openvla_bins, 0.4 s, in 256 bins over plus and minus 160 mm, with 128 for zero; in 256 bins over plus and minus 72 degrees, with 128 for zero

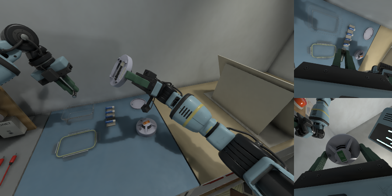R -74 -78 358, -73 -29 -62, 52 36 -77, 99. L -302 -32 485, 32 67 67, 89 -46 2, 13. Base. Camera 474, 0 -79 -61

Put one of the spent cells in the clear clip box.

128 128 129 70 105 78 206 76 151 176 120 118 145 1 128 128 128
